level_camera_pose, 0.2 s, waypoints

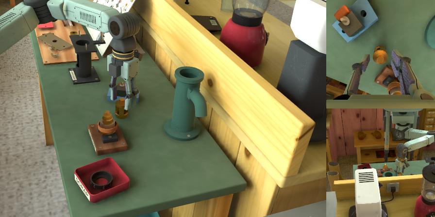R -79 652 1043, 0 100 0, 81 0 -58, 57. Camera 718, 4 54 84, 100 -8 0
R480663511500600500581500442057

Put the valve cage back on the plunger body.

R480669511500600500581500442057
